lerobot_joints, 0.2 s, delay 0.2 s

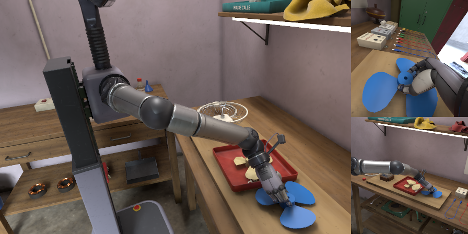R joints 135 79 15 83 48 65 -25, 428 -620 55, 47 -29 -83, -53 -85 0, 21, tips 13 15 104, 13 60 105, 5 36 60, -8 34 53. Torso joints 736. Camera -14 -981 588, 30 85 -44, 92 -38 -9
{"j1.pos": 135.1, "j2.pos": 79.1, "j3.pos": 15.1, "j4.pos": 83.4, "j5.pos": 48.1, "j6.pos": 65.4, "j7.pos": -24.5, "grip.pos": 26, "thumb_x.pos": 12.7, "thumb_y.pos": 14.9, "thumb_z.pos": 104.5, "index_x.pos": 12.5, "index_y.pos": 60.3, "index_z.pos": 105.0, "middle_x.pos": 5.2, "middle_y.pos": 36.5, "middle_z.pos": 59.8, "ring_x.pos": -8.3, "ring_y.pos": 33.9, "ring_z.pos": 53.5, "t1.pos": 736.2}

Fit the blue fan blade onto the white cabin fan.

{"j1.pos": 151.9, "j2.pos": 96.1, "j3.pos": 23.6, "j4.pos": 94.0, "j5.pos": 35.9, "j6.pos": 80.1, "j7.pos": -45.6, "grip.pos": 7, "thumb_x.pos": 14.7, "thumb_y.pos": 40.0, "thumb_z.pos": 97.5, "index_x.pos": 15.8, "index_y.pos": 35.4, "index_z.pos": 96.8, "middle_x.pos": 5.3, "middle_y.pos": 36.5, "middle_z.pos": 55.6, "ring_x.pos": -8.3, "ring_y.pos": 33.9, "ring_z.pos": 50.7, "t1.pos": 735.9}
